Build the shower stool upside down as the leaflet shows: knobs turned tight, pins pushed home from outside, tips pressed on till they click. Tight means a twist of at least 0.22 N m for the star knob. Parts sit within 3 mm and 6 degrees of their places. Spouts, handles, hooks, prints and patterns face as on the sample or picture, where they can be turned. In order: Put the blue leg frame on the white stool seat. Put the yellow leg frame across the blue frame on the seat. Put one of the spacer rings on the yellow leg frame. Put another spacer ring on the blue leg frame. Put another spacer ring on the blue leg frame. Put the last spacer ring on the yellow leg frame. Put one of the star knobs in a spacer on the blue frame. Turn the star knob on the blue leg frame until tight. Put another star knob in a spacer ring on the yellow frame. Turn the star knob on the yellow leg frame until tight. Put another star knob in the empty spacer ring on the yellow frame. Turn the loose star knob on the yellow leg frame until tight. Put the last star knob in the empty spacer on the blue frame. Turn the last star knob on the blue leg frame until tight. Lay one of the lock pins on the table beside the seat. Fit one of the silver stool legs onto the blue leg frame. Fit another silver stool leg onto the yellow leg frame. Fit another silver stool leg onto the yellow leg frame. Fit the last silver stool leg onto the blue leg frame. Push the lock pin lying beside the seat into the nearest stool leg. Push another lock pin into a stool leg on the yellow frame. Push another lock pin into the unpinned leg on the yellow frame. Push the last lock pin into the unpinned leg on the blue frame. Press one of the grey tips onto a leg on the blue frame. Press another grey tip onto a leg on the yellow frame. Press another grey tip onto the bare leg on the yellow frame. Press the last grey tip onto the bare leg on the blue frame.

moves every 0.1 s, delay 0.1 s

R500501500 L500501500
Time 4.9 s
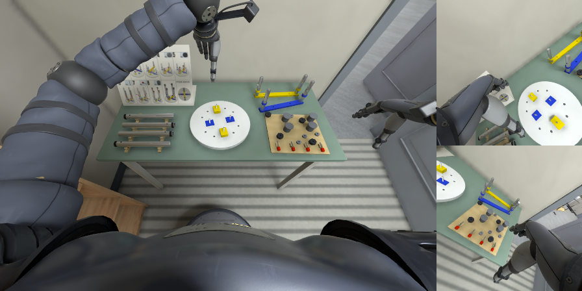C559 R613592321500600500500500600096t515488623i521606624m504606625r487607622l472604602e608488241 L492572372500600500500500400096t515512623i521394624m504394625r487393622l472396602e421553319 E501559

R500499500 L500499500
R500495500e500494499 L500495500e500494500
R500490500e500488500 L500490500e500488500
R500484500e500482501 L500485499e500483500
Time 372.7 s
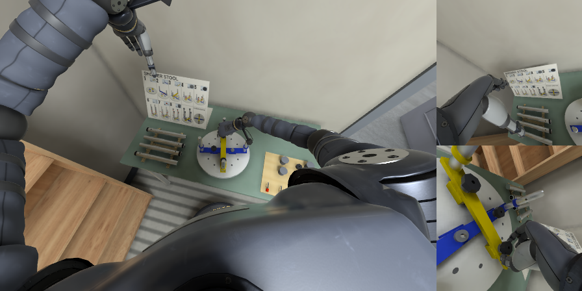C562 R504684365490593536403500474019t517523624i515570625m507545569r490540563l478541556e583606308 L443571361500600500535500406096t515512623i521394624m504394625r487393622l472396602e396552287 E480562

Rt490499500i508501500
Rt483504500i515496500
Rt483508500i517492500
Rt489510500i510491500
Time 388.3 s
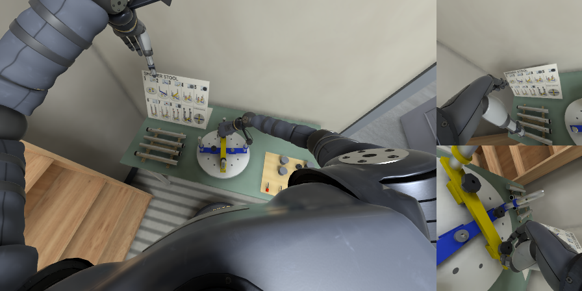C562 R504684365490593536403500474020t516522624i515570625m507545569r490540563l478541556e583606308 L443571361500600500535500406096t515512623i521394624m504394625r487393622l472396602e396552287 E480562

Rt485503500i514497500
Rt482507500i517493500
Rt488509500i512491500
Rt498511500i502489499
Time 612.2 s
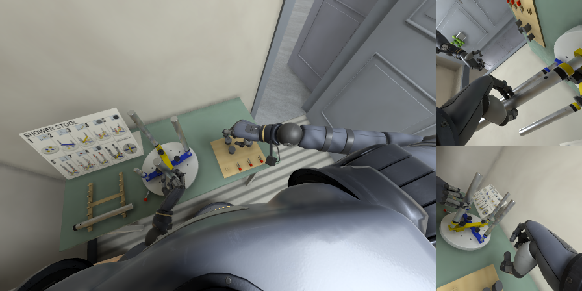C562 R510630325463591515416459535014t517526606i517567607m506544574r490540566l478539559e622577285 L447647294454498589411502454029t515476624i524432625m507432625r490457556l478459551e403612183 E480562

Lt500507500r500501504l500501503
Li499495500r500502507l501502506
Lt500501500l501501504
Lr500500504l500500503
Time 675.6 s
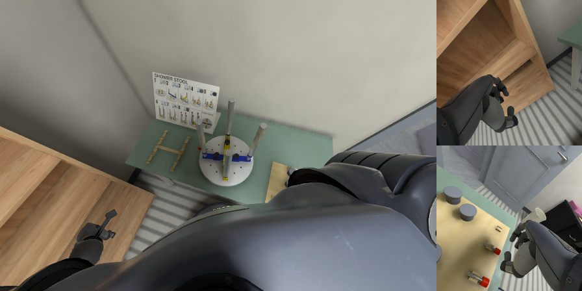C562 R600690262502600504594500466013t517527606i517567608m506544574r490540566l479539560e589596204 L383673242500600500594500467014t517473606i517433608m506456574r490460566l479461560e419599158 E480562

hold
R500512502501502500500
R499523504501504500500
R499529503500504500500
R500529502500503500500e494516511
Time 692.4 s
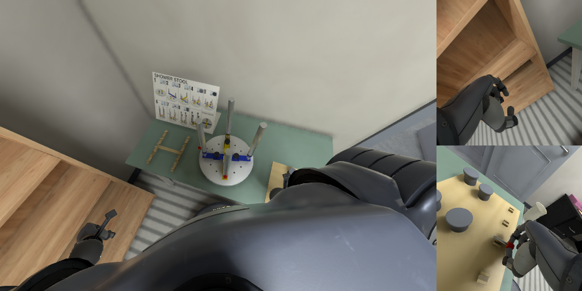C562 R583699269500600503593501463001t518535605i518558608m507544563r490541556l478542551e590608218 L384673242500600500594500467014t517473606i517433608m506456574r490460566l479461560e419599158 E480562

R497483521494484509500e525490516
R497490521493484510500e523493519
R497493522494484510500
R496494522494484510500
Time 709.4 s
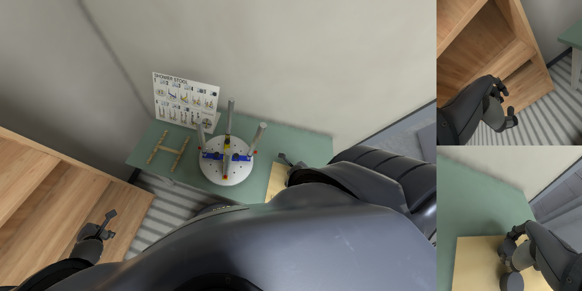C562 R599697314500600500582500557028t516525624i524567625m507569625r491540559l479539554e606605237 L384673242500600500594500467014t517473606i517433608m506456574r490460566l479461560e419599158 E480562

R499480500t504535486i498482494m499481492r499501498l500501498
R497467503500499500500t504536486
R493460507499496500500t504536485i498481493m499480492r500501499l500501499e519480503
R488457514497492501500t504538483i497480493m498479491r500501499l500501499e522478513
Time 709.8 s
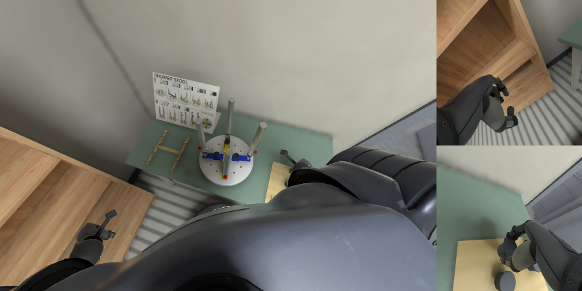C562 R598684316500600500580500559028t516525624i525566625m507569625r490541557l479540552e611599236 L384673242500600500594500467014t517473606i517433608m506456574r490460566l479461560e419599158 E480562

R481458521496488502500t505540482i496479492m498478490r500501499e522479522
R477458526495485502500r500501499l500501499e521480530
R475459527494484502500r500501499e519481535
R474458528494483503500e516481538
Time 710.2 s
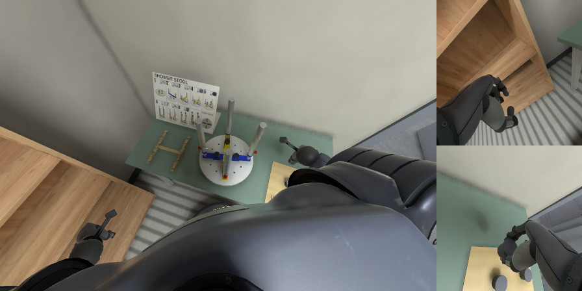C562 R589666325498600493567507574027t516525624i523567625m506569625r490542556l478541551e619591248 L383673242500600500594500467014t517473606i517433608m506456574r490460566l479461560e419599158 E480562

R474458529495483503500e514481540
R474459529495483502500e511481542
R473459529495483502500e508479544
R472459528495483503500e505477544
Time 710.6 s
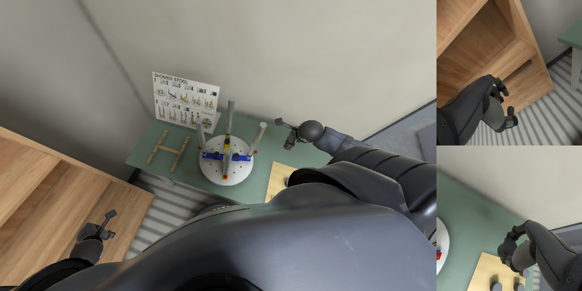C562 R577647337498599484546515588027t516525624i523567625m506569625r490542556l478542551e624583266 L383673242500600500594500467014t517473606i517433608m506456574r490460566l479461560e419599158 E480562

R470460526495483503500e503476544
R468462524496482504500e500476542
R467464522498482504500e497478538
R466467519499483504500e492493531
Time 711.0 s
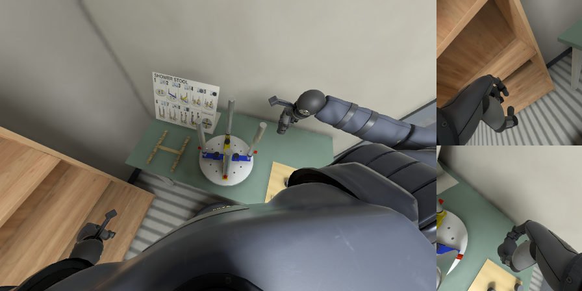C562 R564630347498598478520522595027t516525624i523567625m506569625r490542556l478542551e624572284 L384673242500600500594500467014t517473606i517433608m506456574r490460566l479461560e419599158 E480562

R464469518500483504500e485512527
R461471516501482504500
R458472515502481505500
R456473513502481505500
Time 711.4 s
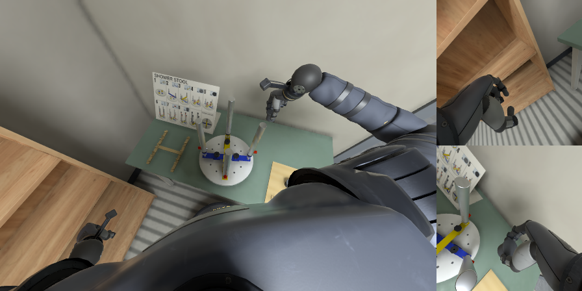C562 R548617353499598478493521597027t516525624i523567625m506569625r490542556l478542551e616580295 L383673242500600500594500467014t517473606i517433608m506456574r490460566l479461560e419599158 E480562

R455475511503481505500
R454476508504481505500
R454478505504482505500
R454479502504482505500
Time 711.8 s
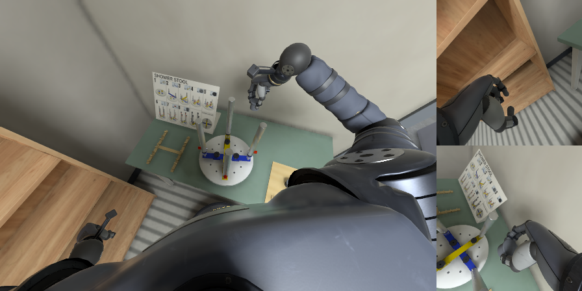C562 R528607357498598483465516592027t516525624i523567625m506569625r490542556l478542551e603587308 L384673242500600500594500467014t517473606i517433608m506456574r490460566l479461560e419599158 E480562

R454482499504481504500
R453484495504481503500t503539482r500501500
R453486489505481503500
R452488484505481502500
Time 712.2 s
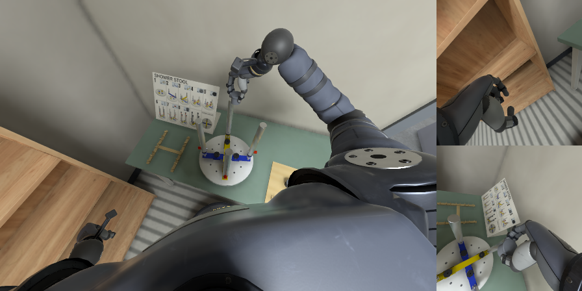C562 R510600356498599487443509582027t515525624i523566625m506569625r490543556l478542551e593590316 L384673242500600500594500467014t517473606i517433608m506456574r490460566l479461560e419599158 E480562

R452490479505482501500
R452492475506482501500
R453495471506482501500
R457497471505483500500
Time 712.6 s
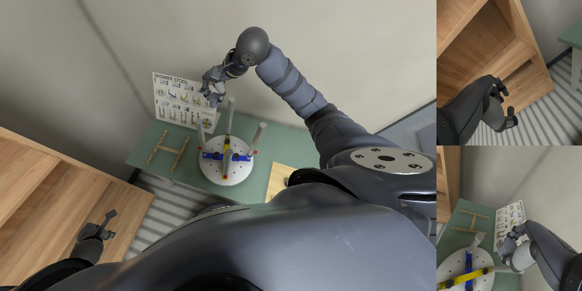C562 R488596345499600496421502561027t515525623i523566625m506569625r490543556l478542551e574592325 L384673242500600500594500467014t517473606i517433608m506456574r490460566l479461560e419599158 E480562

R466498477504487500500
R477499484503491500500
R489500492
hold
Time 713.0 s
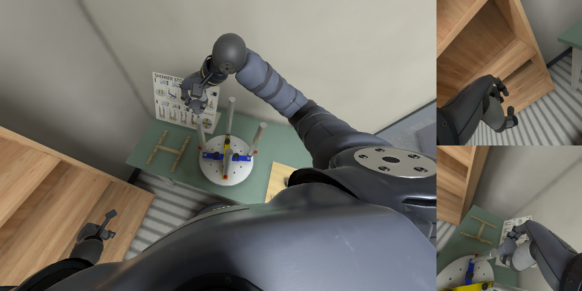C562 R477595337500600500413500549027t515525623i523566625m506569625r490543556l478542551e565593327 L384673242500600500594500467014t517473606i517433608m506456574r490460566l479461560e419599158 E480562

hold
hold
hold
hold
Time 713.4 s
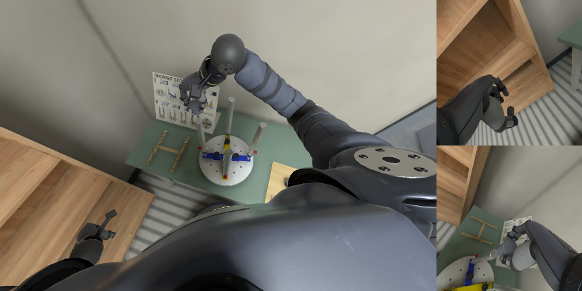C562 R477595337500600500413499549027t515525623i523566625m506569625r490543556l478542551e564593327 L383673242500600500594500467014t517473606i517433608m506456574r490460566l479461560e419599158 E480562

hold
hold
R501511498
R500521496
R500525496
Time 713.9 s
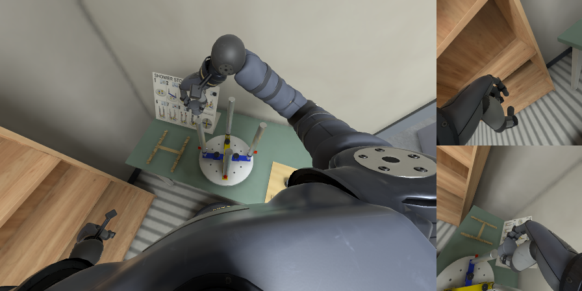C562 R477598337500600500413500549027t515525623i523566625m506569625r490543556l478542551e566595326 L384673242500600500594500467014t517473606i517433608m506456574r490460566l479461560e419599158 E480562

R500523499500499500500
R500518500t505539483m499477490
R500513500
R500510500
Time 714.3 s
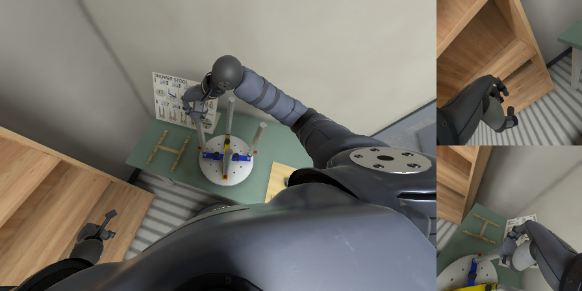C562 R477605336500600500412500548027t515525624i523566625m506569625r490543556l478542551e568598323 L384673242500600500594500467014t517473606i517433608m506456574r490460566l479461560e419599158 E480562

R500509500
hold
hold
hold
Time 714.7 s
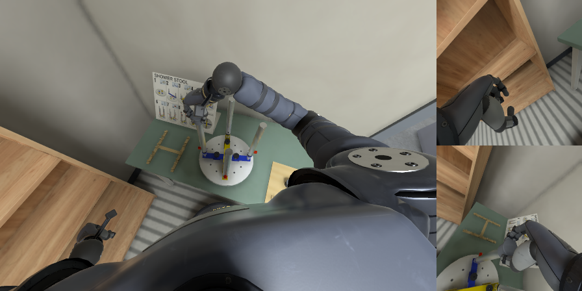C562 R477608336500600500413500548027t515525624i523566625m506569625r490543556l478542551e569599322 L384673242500600500594500467014t517473606i517433608m506456574r490460566l479461560e419599158 E480562

R500507500500501499500
R500513499
R500514499
R501515500
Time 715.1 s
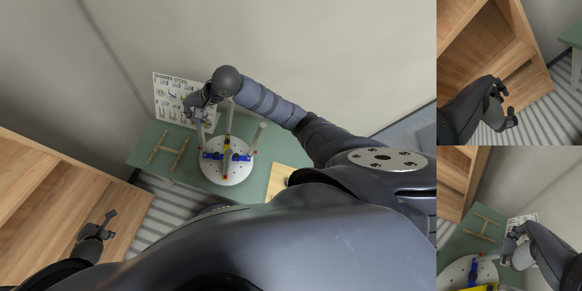C562 R477611336500600501413500549027t515525624i523566625m506569625r490543556l478542551e570600321 L384673242500600500594500467014t517473606i517433608m506456574r490460566l479461560e419599158 E480562

R501513500
R501514500
R501514500t505540482m500479492
R501514501
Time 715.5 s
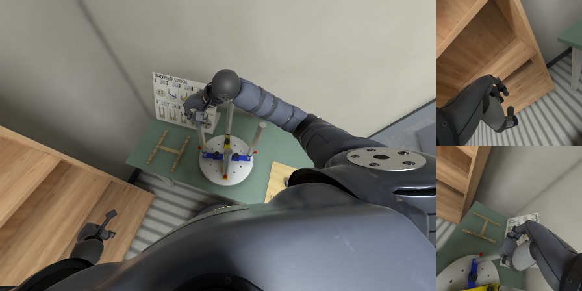C562 R476612337499600501413499549027t515525624i523566625m506568624r490543556l478542551e570601321 L383673243500600500594500467014t517473606i517433608m506456574r490460566l479461560e419600159 E480562

hold
hold
R501516501
R501518501
hold
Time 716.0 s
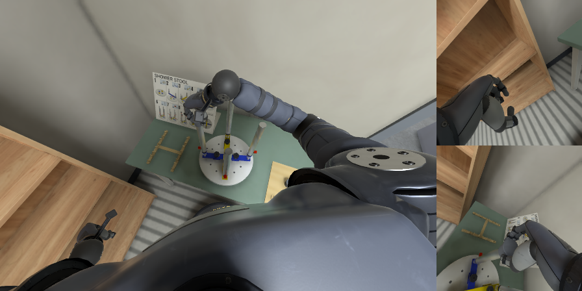C562 R476613337499600502413498549027t516525624i523565624m507568624r490543556l478542551e570601321 L383673243500600500594500467014t517473606i517433608m506456574r490460566l479461560e419600159 E480562

R502517501
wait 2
R501520501
R501522501
hold
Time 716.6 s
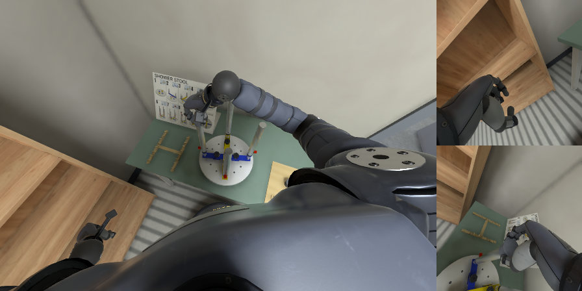C562 R476614337499600501413499549025t516526623i523563624m507569624r490543556l478542551e570602320 L383673243500600500594500467014t517473606i517433608m506456574r490460566l479461560e419599159 E480562

hold
hold
hold
R501505501t502522494i499492498m499489497
R500500501t500499500i500499500m500499500
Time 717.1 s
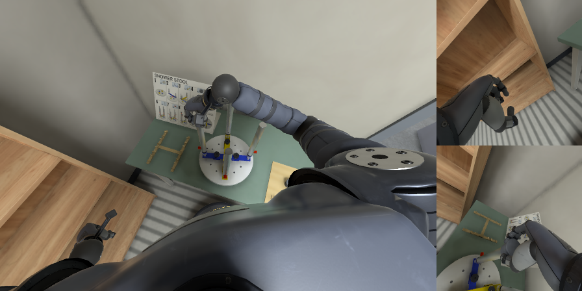C562 R476615337499600501413499549025t516526623i523563624m507569625r490543556l478542551e570602320 L383673243500600500594500467014t517473606i517433608m506456574r490460566l479461560e419599158 E480562

R500499501t500499500i500501500m500501500
R500499501t500498500i500503500m501503500
Rt500498500i500504500m500504500
Rt500493500i500509501m500508500r500499502l500499501
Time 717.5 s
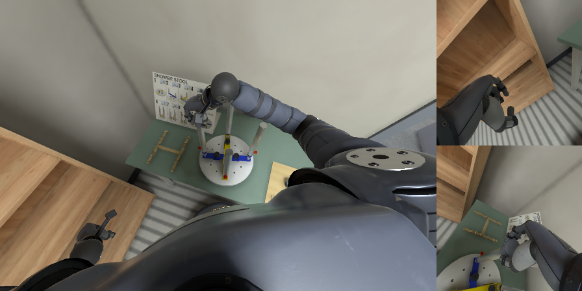C562 R476615336501600500413500549031t516522624i524565624m507571625r490543556l478542551e570601319 L384673242500600500594500467014t517473606i517433608m506456574r490460566l479461560e419599158 E480562

Rt499488500i500516501m500511500r500500504l501498505
Rt499490500i500513501m500508500r500499503l500499504
Ri500508500r500498506l500499503
Rt500499500r500498505l500499504
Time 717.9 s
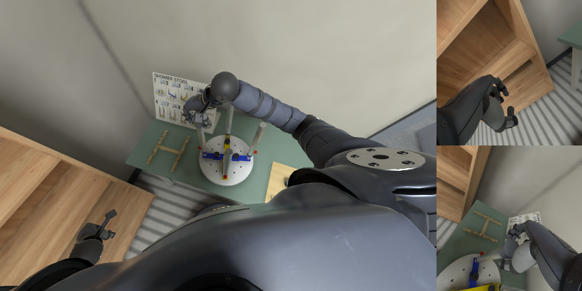C562 R476615336500600500413500549054t515512624i524580625m507582625r490542560l478540555e570601319 L384673242500600500594500467014t517473606i517433608m506456574r490460566l479461560e419599158 E480562

R500494499i500501500r500499505l501499504
R500480499l501500504
R507469499r500500502
R519465497499500500500
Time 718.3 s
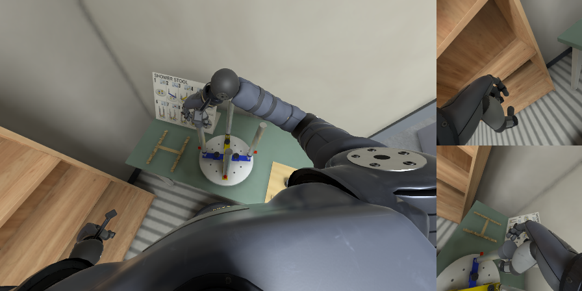C562 R476611336500600500413500549056t515511624i524582625m507582625r490540565l479539559e568600321 L383673242500600500594500467014t517473606i517433608m506456574r490460566l479461560e419599158 E480562

R534472495497499500500
R548485493496499501500
R555495492496499501500
R557498491497499500500
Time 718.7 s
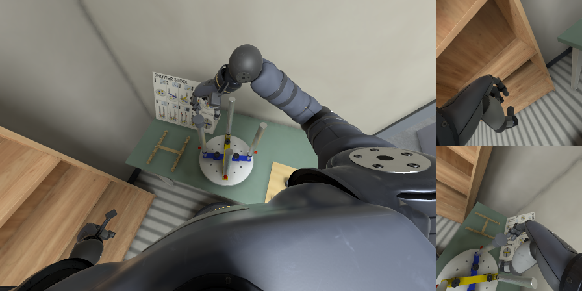C562 R493599334499600496413501548056t515511624i524582625m507582625r490540566l479539560e585593319 L384673242500600500594500467014t517473606i517433608m506456574r490460566l479461560e419599158 E480562

R557499492496499500500
R556500492496500500500e562473459
R549500493496500500500e554469459
R539500494e544462464
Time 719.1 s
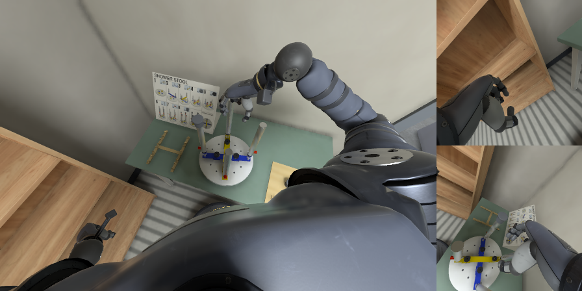C562 R516597330499600492412503548056t515511624i524582625m507582625r490540566l479539560e611582303 L384673242500600500594500467014t517473606i517433608m506456574r490460566l479461560e419599158 E480562

R531501496498500500500e534463468
R528501496498499500500e522482470
R529503495498499500500e511511468
R534507494498501500500
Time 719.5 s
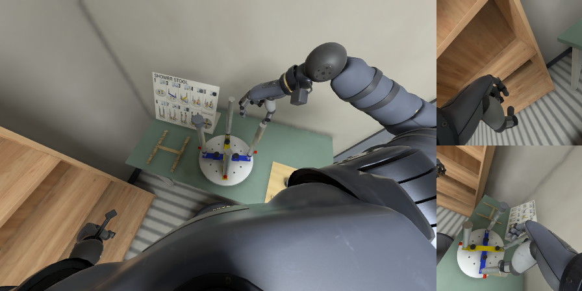C562 R530597328498599489412504547056t515511624i524582625m507582625r490540566l479539560e621575289 L384673242500600500594500467014t517473606i517433608m506456574r490460566l479461560e419599158 E480562

R538510493
R542515490499502500500
R546522487499503499500
R545531485499504499500
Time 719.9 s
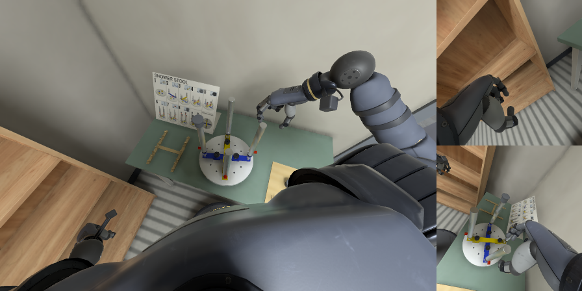C562 R546602325497599487413504549056t515511624i524582625m507582625r490540566l479539560e618593268 L383673242500600500594500467014t517473606i517433608m506456574r490460566l479461560e419599158 E480562

R542537484499504499500
R536543483500505498500
R531547484501506498500
R526549484502506498500
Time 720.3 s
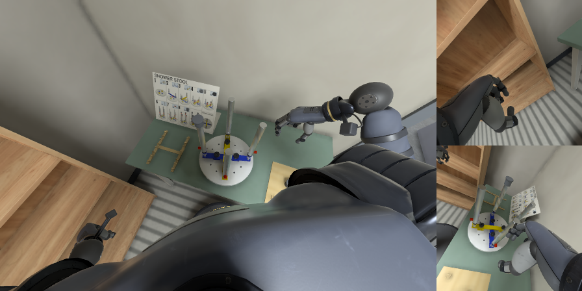C562 R562615319497599487416504553056t515511624i524582625m507582625r490540566l479539560e613601250 L383673242500600500594500467014t517473606i517433608m506456574r490460566l479461560e419599158 E480562

R524550483503506498500
R522551483503506499500
R522551483503506499500
R522551484503506498500
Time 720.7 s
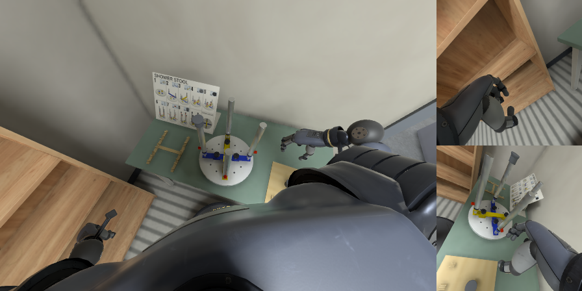C562 R574639312497600492422503562056t515511624i524582625m507582625r490540566l479539560e599605224 L384673242500600500594500467014t517473606i517433608m506456574r490460566l479461560e419599158 E480562

R522551484503506498500
R522550484502506499500
R522550484503506499500
R521550484503506499500e478507488
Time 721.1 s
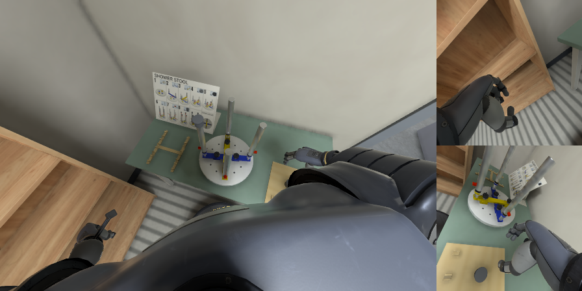C562 R583660305498600495427502569056t515511624i524582625m507582625r490540566l479539560e590606215 L384673242500600500594500467014t517473606i517433608m506456574r490460566l479461560e419599158 E480562

R521548484503506499500e479509493
R517540487502505499500
R513531490501504499500
R508519494501503499500
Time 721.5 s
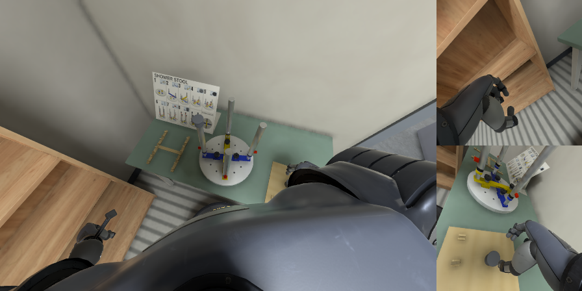C562 R592678299499600499433500574056t515511624i524582625m507582625r490540566l479539560e583609213 L384673242500600500594500467014t517473606i517433608m506456574r490460566l479461560e419599158 E480562

hold
hold
hold
hold
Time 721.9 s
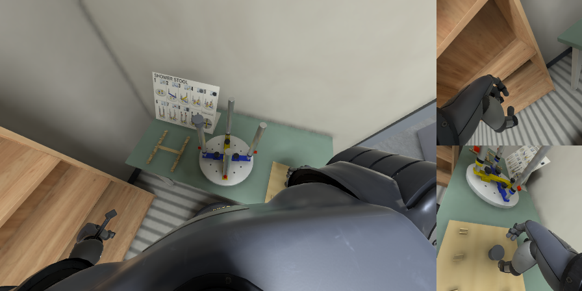C562 R593681298500600500435500576056t515511624i524582625m507582625r490540566l479539560e582610213 L384673242500600500594500467014t517473606i517433608m506456574r490460566l479461560e419599158 E480562

hold
hold
R500512500
R501523500e505502506
R501529500e513498507
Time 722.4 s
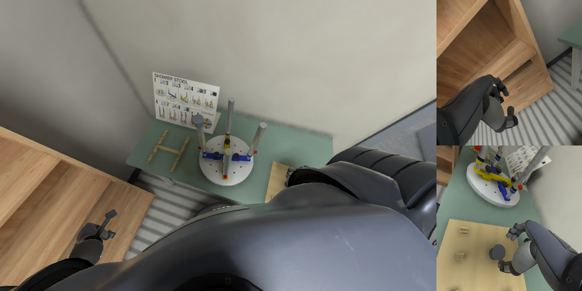C562 R593686298500600500435500576056t515511624i524582625m507582625r490540566l479539560e583610214 L384673242500600500594500467014t517473606i517433608m506456574r490460566l479461560e419599158 E480562

R501529500e516496507
R500525500e509499508
R500519500e502503507
R500511500
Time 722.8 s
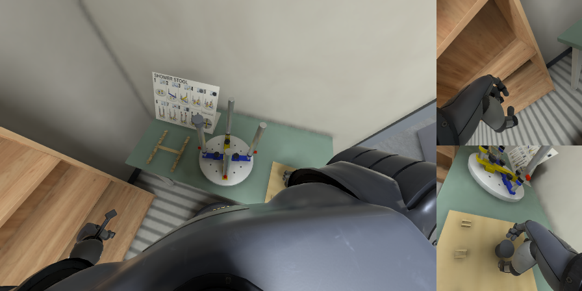C562 R593696298500600500435500576056t515511624i524582625m507582625r490540566l479539560e587610218 L383673242500600500594500467014t517473606i517433608m506456574r490460566l479461560e419599158 E480562

hold
hold
hold
hold
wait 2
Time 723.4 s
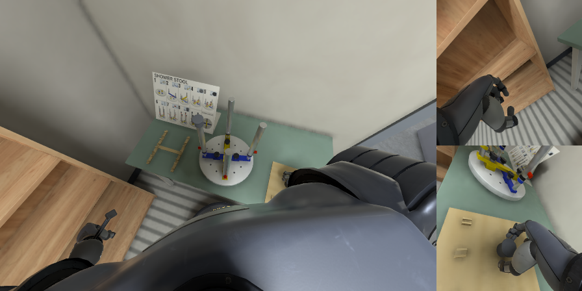C562 R593697298500600500435500576056t515511624i524582625m507582625r490540566l479539560e587611218 L384673242500600500594500467014t517473606i517433608m506456574r490460566l479461560e419599158 E480562

Rt500506500i500495500m500495500
hold
Ri500495500m500495500
Rt500504500i500495500m500495500
Rt500504500i500495500m500495500
